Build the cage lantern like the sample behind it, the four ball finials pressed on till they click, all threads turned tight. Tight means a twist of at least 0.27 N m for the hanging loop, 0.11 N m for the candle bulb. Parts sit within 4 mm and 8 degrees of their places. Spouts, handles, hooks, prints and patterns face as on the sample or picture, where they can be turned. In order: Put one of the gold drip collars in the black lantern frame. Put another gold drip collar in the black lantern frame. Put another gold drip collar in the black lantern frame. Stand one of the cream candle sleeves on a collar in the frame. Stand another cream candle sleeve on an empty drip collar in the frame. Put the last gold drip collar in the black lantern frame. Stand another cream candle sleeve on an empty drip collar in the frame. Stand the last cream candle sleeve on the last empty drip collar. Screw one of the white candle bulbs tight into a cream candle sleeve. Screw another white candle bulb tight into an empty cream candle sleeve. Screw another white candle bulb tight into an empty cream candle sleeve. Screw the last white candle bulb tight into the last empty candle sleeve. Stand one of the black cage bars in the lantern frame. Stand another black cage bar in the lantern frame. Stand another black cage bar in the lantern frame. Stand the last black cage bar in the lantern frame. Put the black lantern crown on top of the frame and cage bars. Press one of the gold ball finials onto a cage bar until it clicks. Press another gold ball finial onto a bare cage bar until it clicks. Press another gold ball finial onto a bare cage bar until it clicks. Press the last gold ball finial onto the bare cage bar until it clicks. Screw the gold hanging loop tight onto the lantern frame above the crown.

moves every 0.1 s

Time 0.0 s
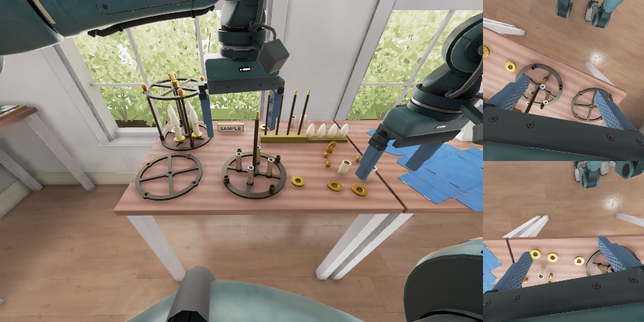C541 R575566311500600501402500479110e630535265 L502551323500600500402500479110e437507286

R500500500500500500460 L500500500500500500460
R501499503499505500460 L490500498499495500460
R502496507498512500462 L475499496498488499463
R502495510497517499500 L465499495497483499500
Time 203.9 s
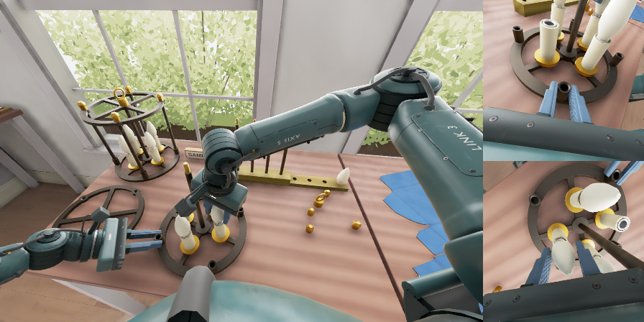C541 R487603310487599506407485535041e566533318 L446626304580550533538499408020e369557232

R500500499500449500500
R499500500500449500500e501504500
R500500500500449500500
R500500499500448500500
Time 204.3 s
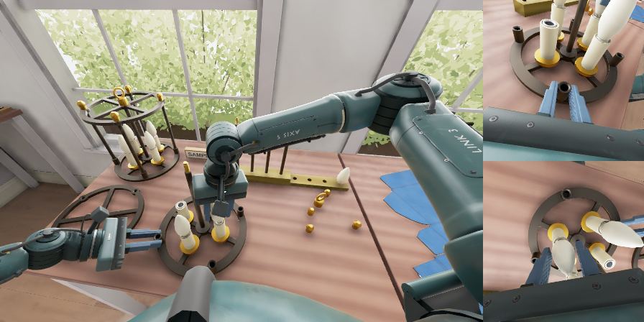C541 R487603310486599497405486471041e567535318 L446625304580550533538499408020e369557232

R500500499500449500500
R500500500500449500500e491503502
R501500500500449500500
R501500500500451500500
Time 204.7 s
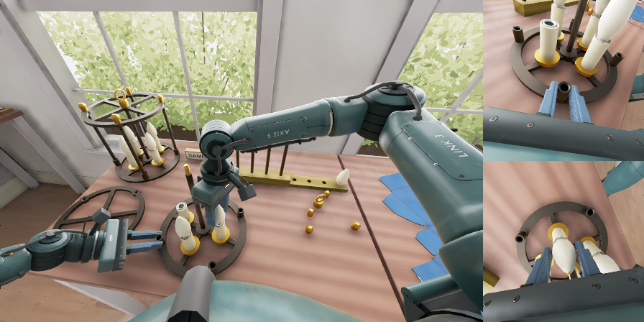C541 R487604310493599488451486414041e564539319 L446627304580550533538500408020e369558232

R500501499500469500500
hold
R500500500
hold
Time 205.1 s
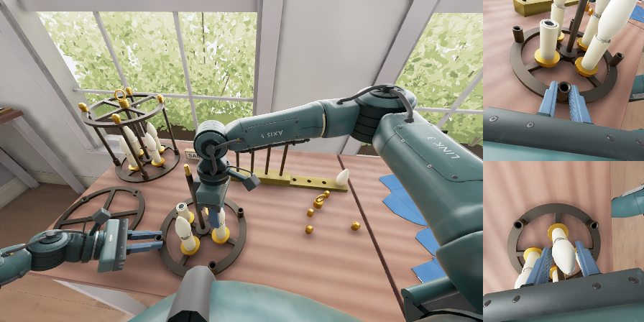C541 R487604309498599486486486402041e562540319 L446627304580550533538500408020e369558232

R500500500500504500486
R500500500500521500500
R500500500500540500500
R500500500500549500500
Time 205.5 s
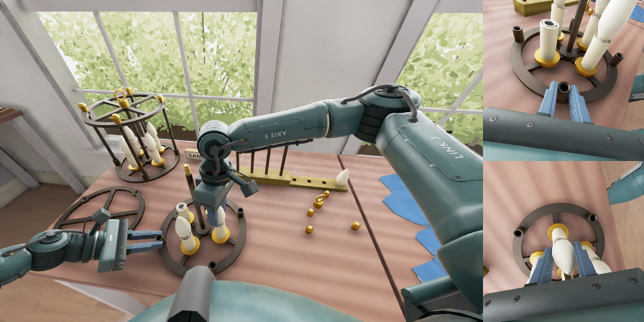C541 R487604309494599488457486411034e564540319 L446627304580550533538500408020e369558232

R499500500500551500500
R499500500500551500500e508494499
R500500500500551500504
R500500500500551500500
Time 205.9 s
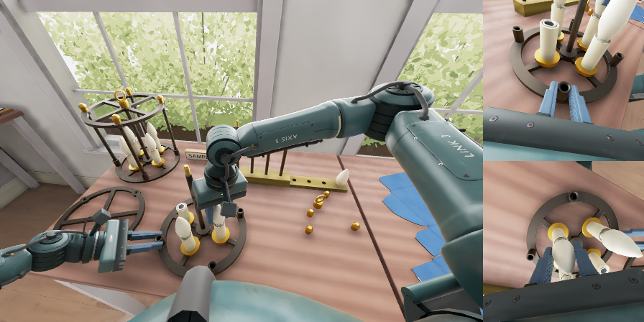C541 R487605310486599496408486464034e567538319 L446627304580550533538500408020e369558232

R500500500499552500500
R500500500499551500500e497494500
R500500500500551500500
R500500500500551500500
